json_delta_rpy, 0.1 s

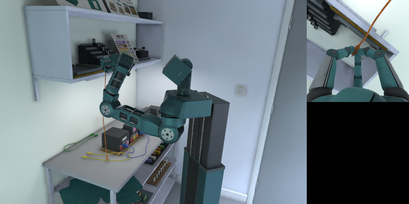R 337 -392 1489, 56 -79 -24, 79 60 -12, 5, tips 0 -18 153, 6 4 149, -7 4 149. Base. Camera 508 880 1671, -34 -89 -30, -94 34 4

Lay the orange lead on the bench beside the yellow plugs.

{"arm": {"position": {"x": -0.3, "y": 0.2, "z": -6.0}, "rotation": {"roll": 0.3, "pitch": 0.5, "yaw": -0.8}, "grip": 0.00}}
